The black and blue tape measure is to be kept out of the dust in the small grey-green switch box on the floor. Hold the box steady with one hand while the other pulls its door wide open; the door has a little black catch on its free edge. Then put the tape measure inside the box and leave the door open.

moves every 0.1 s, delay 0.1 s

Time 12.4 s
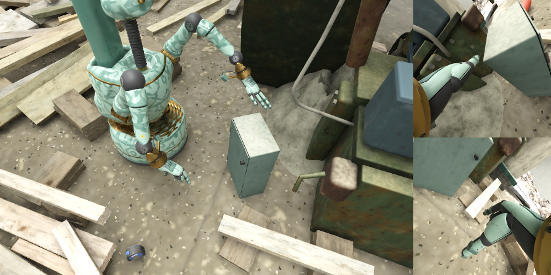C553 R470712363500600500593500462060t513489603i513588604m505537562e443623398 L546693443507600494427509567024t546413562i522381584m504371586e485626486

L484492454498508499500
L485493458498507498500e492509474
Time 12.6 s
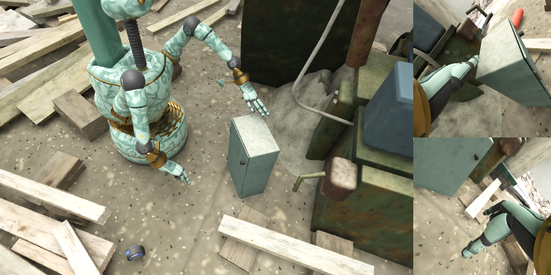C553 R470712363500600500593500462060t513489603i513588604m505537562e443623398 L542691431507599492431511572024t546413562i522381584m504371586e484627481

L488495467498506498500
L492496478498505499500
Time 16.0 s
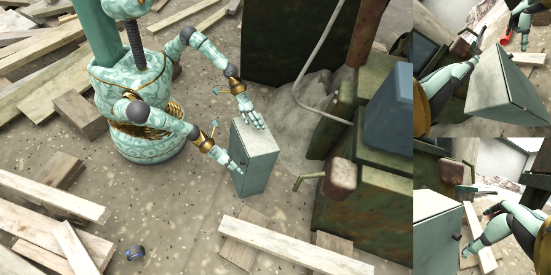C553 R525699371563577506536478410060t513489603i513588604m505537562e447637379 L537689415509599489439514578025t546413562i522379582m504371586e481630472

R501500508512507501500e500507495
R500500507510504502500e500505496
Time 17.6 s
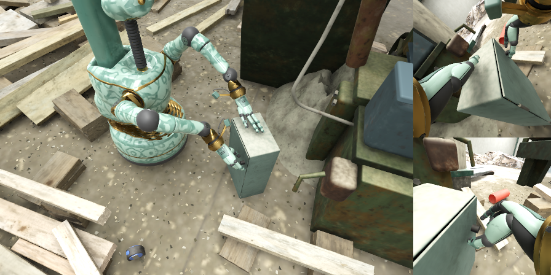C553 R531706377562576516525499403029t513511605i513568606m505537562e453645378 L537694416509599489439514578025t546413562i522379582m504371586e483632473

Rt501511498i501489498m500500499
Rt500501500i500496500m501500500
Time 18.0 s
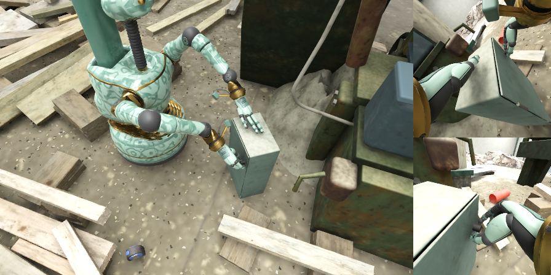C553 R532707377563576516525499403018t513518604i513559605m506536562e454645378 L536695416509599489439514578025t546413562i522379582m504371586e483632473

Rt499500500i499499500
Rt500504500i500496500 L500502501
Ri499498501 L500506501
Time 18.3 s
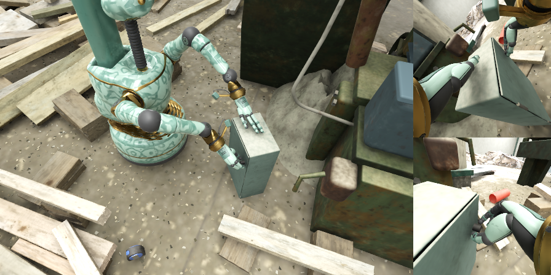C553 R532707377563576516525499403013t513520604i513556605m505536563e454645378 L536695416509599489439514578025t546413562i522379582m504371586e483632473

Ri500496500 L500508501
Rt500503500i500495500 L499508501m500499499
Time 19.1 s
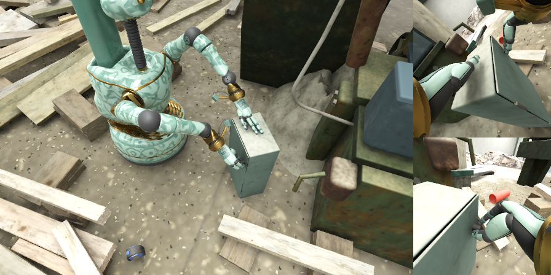C553 R532707377563576516525499403006t513524605i513551606m505537563e454646378 L537697416510599488439516578026t546413562i522380582m504369584e485633474

R494500500500503500500t502517494i503483493 Li501500498m499503503
R492499500500505500500t502518494m500500497 Li501500498m499502501
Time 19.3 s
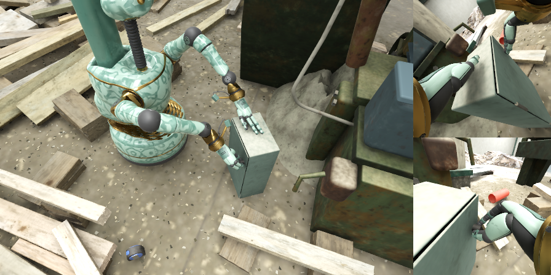C553 R531707377563576515524499403005t513525604i513548605m505537561e454646378 L537697416510599487439516578025t546413562i522380582m504370585e485633474

R490499500500507500500m500500497 Li501500497m499503502
R487500500500509500500 Lm499502501
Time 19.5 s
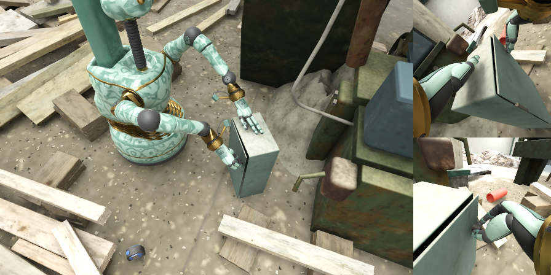C553 R529707377563576513520499402005t513525604i513548605m505537560e454645378 L537697416510599487439517578025t546413562i522380583m504370585e485632474

R481500501500512500500m500500497 Li500500497m499503501
R475499502500516500500 Li500501499m499504502
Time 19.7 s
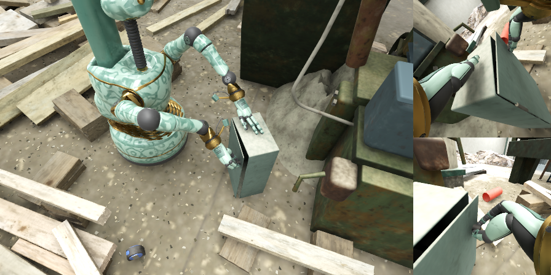C553 R527707377564576509514500401005t513525604i513548605m505537558e454644379 L537697416510599487439516578026t546413562i523380581m504370583e485633474

R473500504500518500500 Li500500499m499503501
R473500506500518500500m500500498 Li500501500m499504503
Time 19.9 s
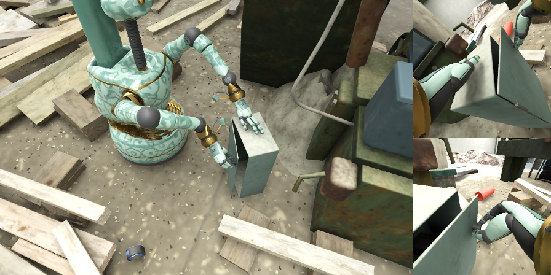C553 R521707377565576501502500400005t513525604i513548605m505537556e453643380 L537698416510599488439516578026t546413562i523380579m504370582e485633474

R473500508500518501500 Li500500501m499504505
R474500510500518501500 Lm499505506
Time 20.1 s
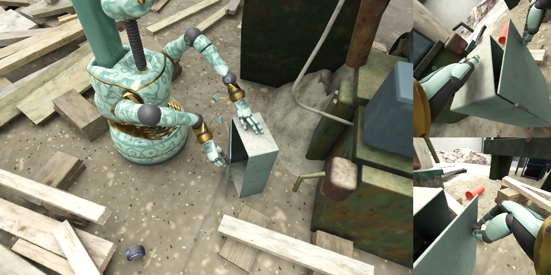C553 R514707378564576489484500401004t513526604i513548605m505537555e455641383 L537698416510599488439515578026t546413562i523380578m504370581e485633474

R479500509500515500500m500501498 L500502501i499501502
R486500507500511500500 Li499501502m499505507
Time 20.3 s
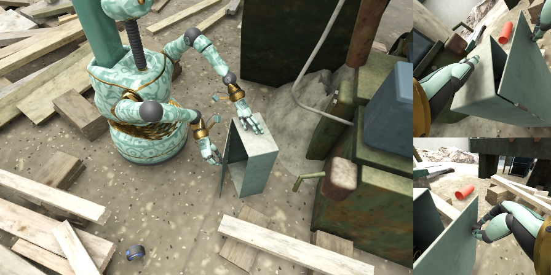C553 R509707379562576483474499403004t513526604i513549605m505537555e456641384 L537698416510599488439515578026t546413562i523379579m504370581e485633474

R492500505500506500500 Li499501502m498505507
Li499501502m498505507
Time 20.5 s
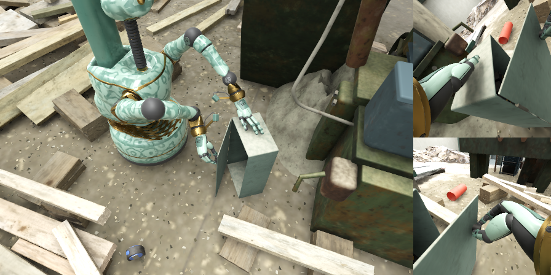C553 R506707380561576477465499406005t513526604i513549605m505538553e457640386 L537698416510599488439516578026t546413562i523379579m505370582e485633474

Li499501502m497506507
R500500501 Li499501503m497506507
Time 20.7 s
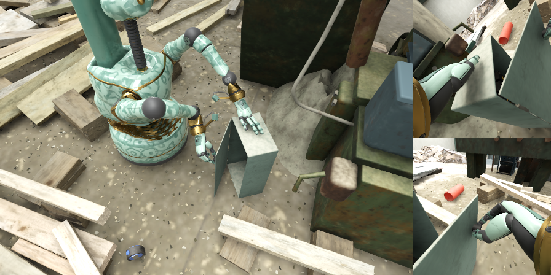C553 R505707381561576476464499407005t513526604i513549605m505538553e457640386 L537697416510599488440516578026t546413562i523380580m505370583e485633474

Rt502515495i503485494 Lm497506507
Rt501507498i501493498 L499499502i500502503m497506507
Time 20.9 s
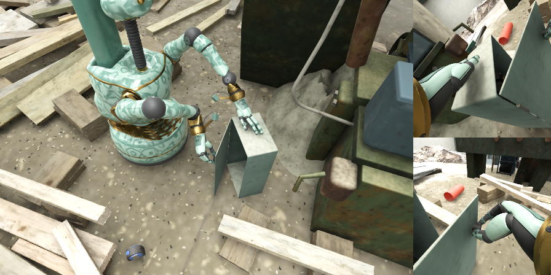C553 R505707381560576476464499407005t513526604i513549605m505538553e457640386 L537697416510599488440516578025t546413562i522379581m505370583e485633474

R501500501501500500500t500499500i499500500 L499493502i500502502m496506508
R500499501t500498500i499501500 L500490501i500502502m496507508
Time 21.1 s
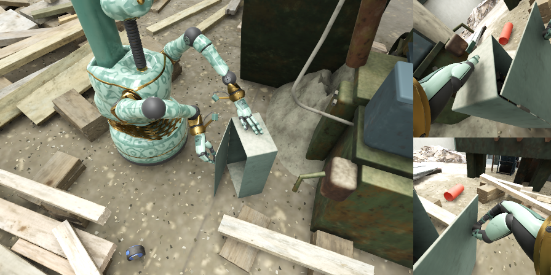C553 R505707381560576476464500407005t513526604i514550606m505538553e457640386 L537696416510599488440516578024t546413562i522380583m504372586e484632474

R499499501500500500500t500496500i500502499 L499489501i500499499m498505505
R496494502t500496500i500503499 L499492501i500498498m501500500
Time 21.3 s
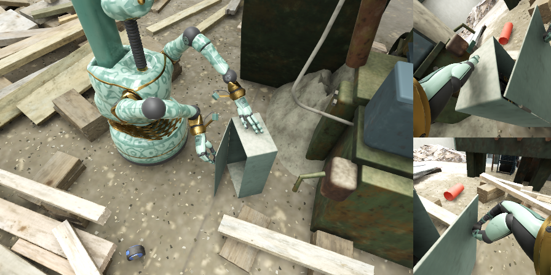C553 R505707381560576477464500407007t513525604i513551606m505538553e457640386 L537695416509599488439515578022t546413562i522381583m502375590e483632473

R491486504500499501500t500494500i500509499m500500502 Lm502495495
R490478504499495503500t500496500m500499505 L500499501m502494494
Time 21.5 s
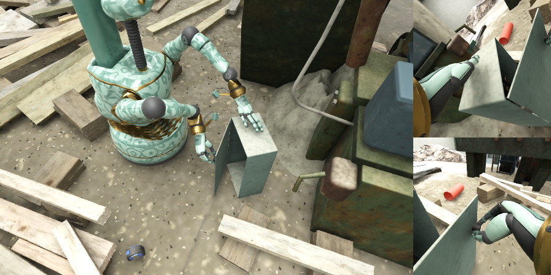C553 R504706381560576477464500407010t513523604i513552605m505538553e456639386 L537693416509599489439514578022t546413562i522380582m501377592e482631473

R494474502498491505500i500506500m500499504
R498473501498487508500m500499506
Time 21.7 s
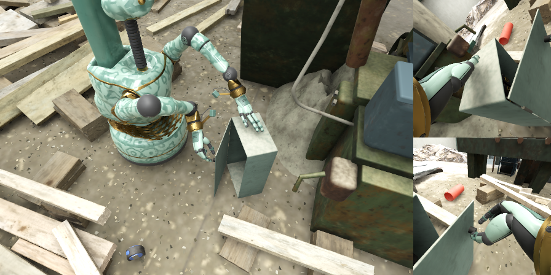C553 R502701382559577478467499406015t513520604i513558605m505538555e453636386 L537693416509599489439514578024t546413562i522379582m503373588e482631473

R501473500498485509500m500500505
R502475499498486508500
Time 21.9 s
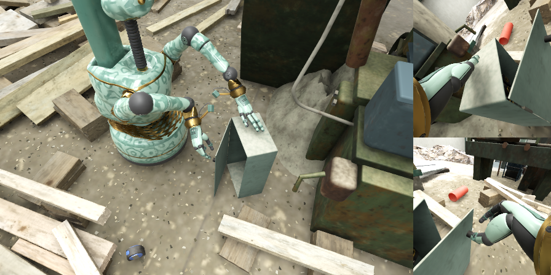C553 R501695382557581483477496403017t513519604i513560605m505537558e447633384 L537693416509599489439514578025t546413562i522379582m503371586e482631473

R502477499498487507500i500499500
R501482499498490506500m500500501 L499500500
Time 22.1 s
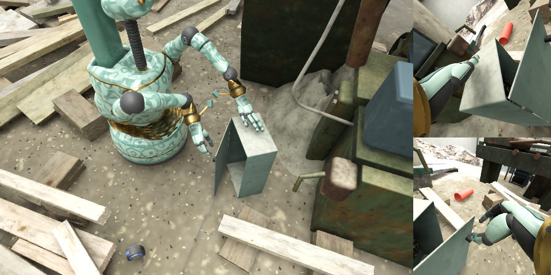C553 R502689382552585489490493401017t513519604i513560605m505537561e440630382 L537693416509599489439514578025t546413562i522379582m503371586e482631473

R501488500498493504500
R501494500499496502500
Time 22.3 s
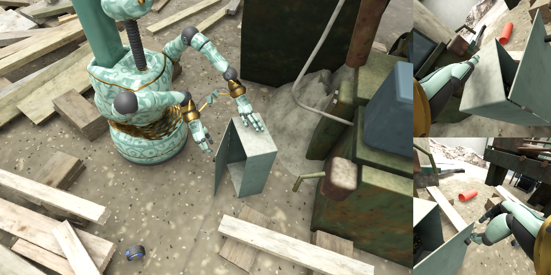C553 R502686382550586491496492400017t513519604i513560605m505537562e438630382 L537693416509599489439514578025t546413562i522379582m503371586e482631473

R500498500
hold
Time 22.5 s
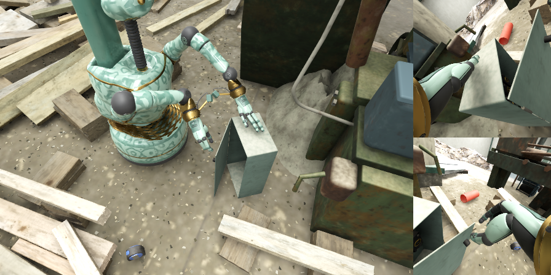C553 R502684382548587492500491400017t513519604i513559605m505537562e437630381 L536693416509599489439514578025t546413562i522379582m503371586e482631473

hold
R511500499499498502500 L498505501
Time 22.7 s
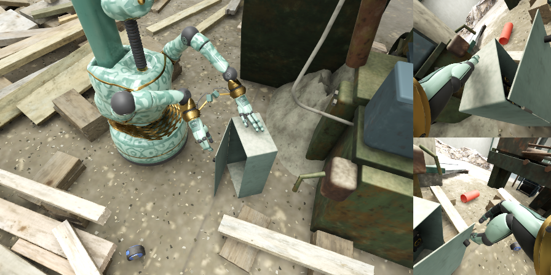C553 R502684382548587492500491400017t513519604i513559605m505537562e437630381 L537693416509599489439514578025t546413562i522379582m503371586e482631473

R524500497499495503500 L496510502
R535501495499491504500 L495512502
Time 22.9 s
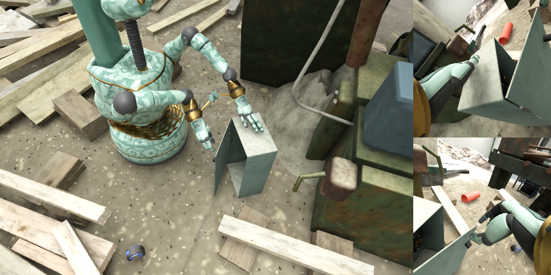C553 R506684381547588493503490400017t513519604i513559605m505537562e439630382 L536694416509599489439514578025t546413562i522379582m503371586e482631473

R540503494498489505500 L496511501
R530515495497487506500 L497507501m501500500
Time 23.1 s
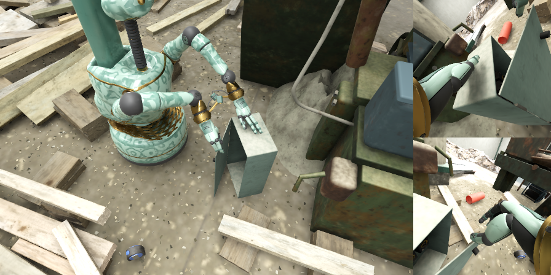C553 R516685380543590496512490401017t513519604i513559605m505537562e446633383 L535697416509599489439515578026t546413562i522379581m503369583e484632474

R514526498497486506500 Lm501501501
R496525503497487506500 Li501501501m502502502
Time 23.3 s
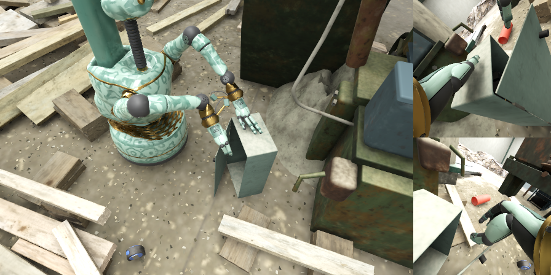C553 R519689379539592498521489403017t513519604i513559605m505537562e448634383 L535697416510599488439515578027t546413562i522378580m503368582e484632474

R483519508498487506500 Lm502503503
R475510512498487507500e486500488 Lm502504505
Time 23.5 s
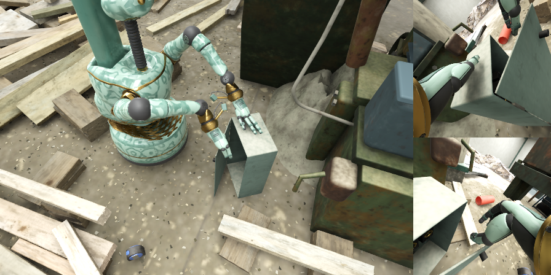C553 R517694380535594499531488406016t513519604i513559605m505537562e448636381 L535697416510599488439515578027t546413562i522378580m503368582e484632474

R471503515498487507500 Li501502501m502504504
R471500518497486507500t499500501 Lm502505506
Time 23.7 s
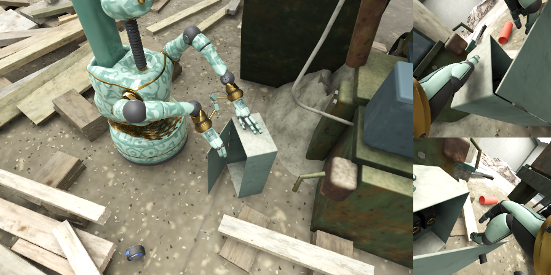C553 R511696383530595501541488409016t513519604i513559605m505537562e445636379 L535697416510599488439515578027t546413562i522378580m503369582e484631474

R473500521497486508500 Li501502502m502504505
R476500525498486508500
